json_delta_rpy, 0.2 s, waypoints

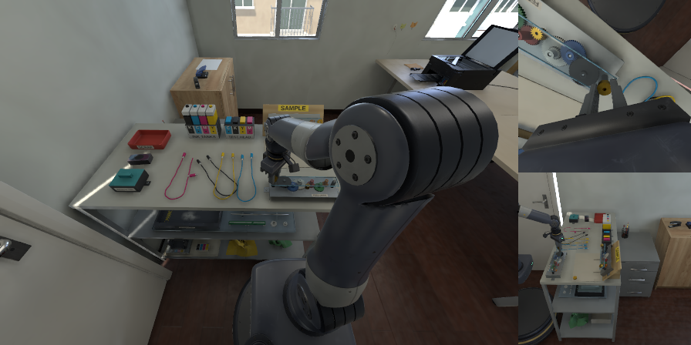R 422 97 80, 0 0 -100, -77 64 0, 23. Base. Head 0 50. Camera 18 154 594, 64 0 -77, 0 -100 0

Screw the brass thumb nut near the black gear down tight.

{"arm": {"position": {"x": -0.7, "y": -1.1, "z": -0.3}, "rotation": {"roll": -0.1, "pitch": 0.0, "yaw": -27.8}, "grip": 0.16}, "base": {"forward": -0.1, "left": -0.1, "turn_left": 0.0}}
